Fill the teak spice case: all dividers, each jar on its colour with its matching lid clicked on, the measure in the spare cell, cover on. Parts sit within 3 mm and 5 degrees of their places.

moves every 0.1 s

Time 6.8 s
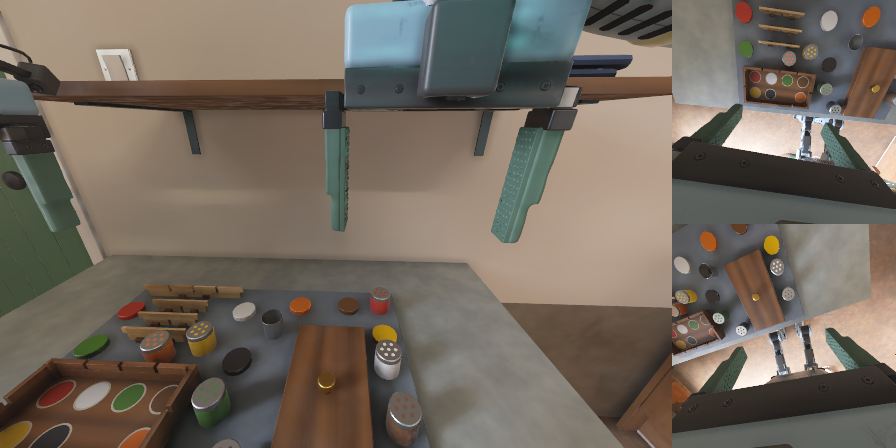C523 R515520292499600501599501483110e579501264 L418524307500600501599501484110e383489241 E509523

hold
R500501500 L500501500
Re501499500 Le499498500
Re503496500 Le498494500
Re504494500 Le497491500
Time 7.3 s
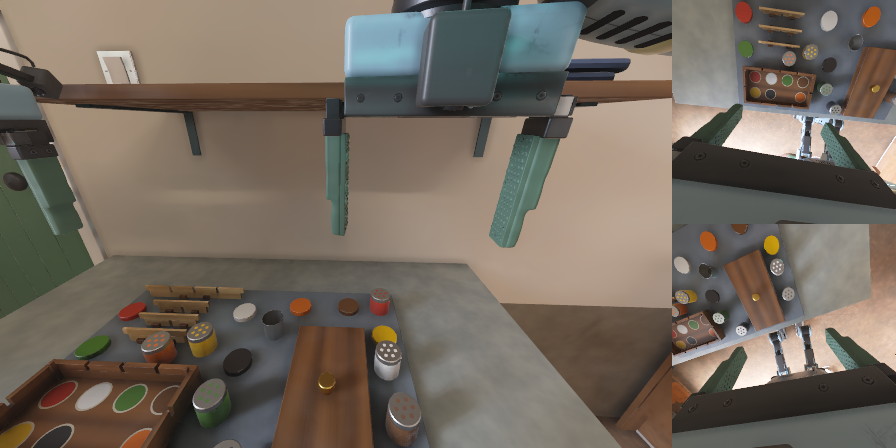C523 R516521292499600501599501483110e579501264 L418525307500600501599501484110e383489241 E509523

R500501500e504493501 Le497490500
Re505492501 Le496489500
Re505491500 Le496487500
Re505490500 L500501500e496486500
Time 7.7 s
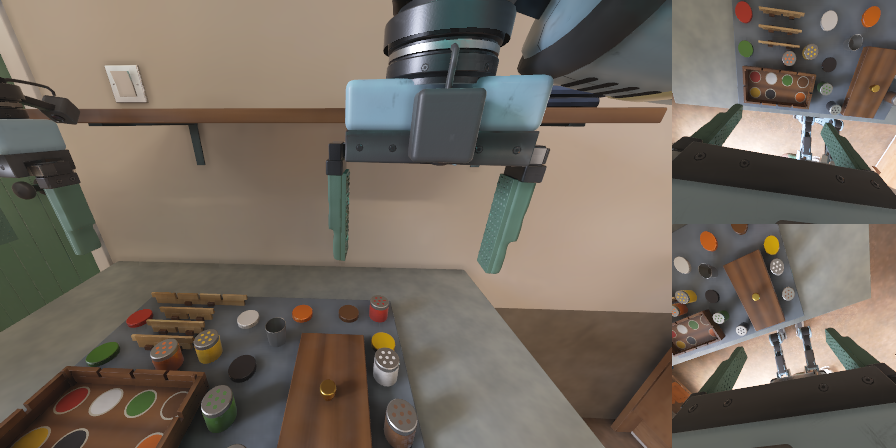C523 R516529294499600501599501483110e582505266 L418533310500600501599501484110e381491243 E509523

Re505490500 Le496486500
Re505490501 Le496486500
R500500501e504490501 Le496486501
Re504490500 Le497487501
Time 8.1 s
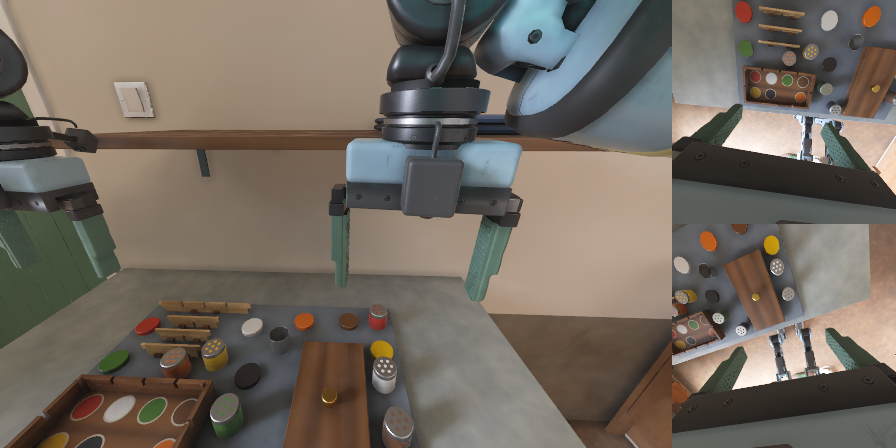C523 R516538297499600501599501484110e584509269 L419542312500600501599501484110e380494245 E509523

Re504491500 Le498488501
Re503492500 L500499500e498489501
R500499500e502493500 Le498492501
Re501495500
